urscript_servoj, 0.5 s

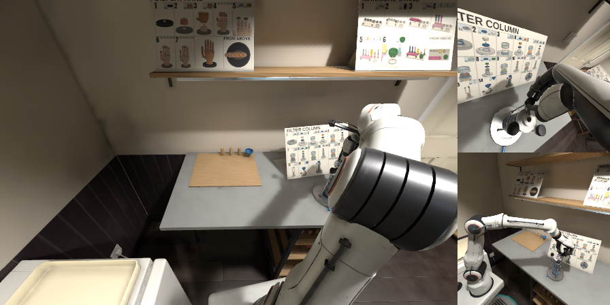R joints 50 10 90 -15 51 -11, 491 -481 1112, 1 0 -100, 62 -78 0, 18, tips 21 47 177, 34 86 178, 9 87 179, -14 57 94, -30 56 84. Torso joints 469. Base. Camera 28 140 1553, 81 -14 -57, -17 -99 0
servoj([0.8676, 0.1673, 1.5661, -0.2575, 0.8821, -0.1843])
rq_move(221)
set_thumb([0.021, 0.047, 0.177])
set_index([0.034, 0.086, 0.178])
set_middle([0.009, 0.087, 0.179])
set_ring([-0.014, 0.057, 0.094])
set_little([-0.030, 0.056, 0.084])
set_torso([0.469])
set_base([0.000, 0.000, 0.0000])

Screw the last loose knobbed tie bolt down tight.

servoj([0.6991, 0.2336, 1.4812, -0.8982, 1.2053, 0.7002])
rq_move(248)
set_thumb([0.022, 0.052, 0.176])
set_index([0.033, 0.081, 0.177])
set_middle([0.009, 0.080, 0.175])
set_little([-0.030, 0.055, 0.084])
set_base([0.000, 0.000, 0.0001])
